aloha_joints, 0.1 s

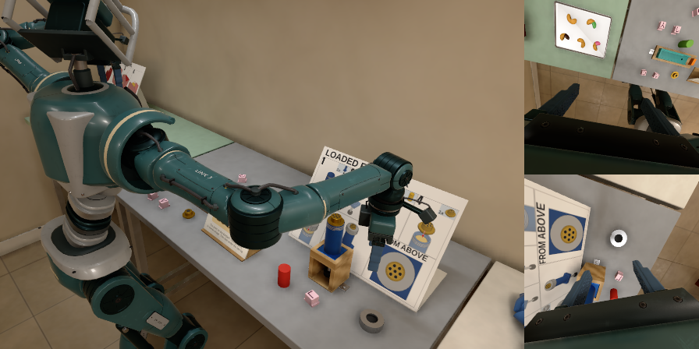R joints 107 92 -106 80 -91 92 -131, 346 -619 990, -1 1 -100, -87 -49 0, 73. L joints 35 117 -7 125 127 -101 28, 252 382 1181, 0 0 -100, 0 -100 0, 110. Torso joints 420. Base. Camera -285 -893 1546, 62 62 -49, 71 -70 1
[0.609, 2.050, -0.114, 2.175, 2.210, -1.755, 0.489, 1.00, 1.866, 1.612, -1.842, 1.405, -1.580, 1.601, -2.289, 0.66, 0.420, 0.000, 0.000, 0.000]

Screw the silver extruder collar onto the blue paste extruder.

[0.607, 2.050, -0.113, 2.175, 2.209, -1.755, 0.489, 1.00, 1.773, 1.605, -1.904, 1.327, -1.544, 1.447, -2.362, 0.66, 0.420, 0.000, 0.000, 0.000]
